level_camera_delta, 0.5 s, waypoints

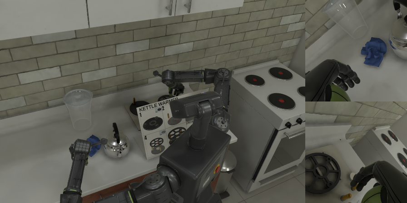R 181 1038 1341, 1 100 -1, 65 0 76, 30, tips 15 24 124, 24 69 125, 6 69 125, -10 40 66, -21 39 59. L -284 1078 861, 1 100 -1, 46 -1 -89, 42, tips 15 -18 124, 21 -75 126, 4 -76 125, -13 -76 122, -28 -78 109. Base. Camera 1206, 3 63 78, 100 -5 0

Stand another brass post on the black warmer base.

R507501502500500501500t500500500i500501499m500500500r500500499l499500500 L506497502500500501501t500500500i500500500l500501500 B441394619
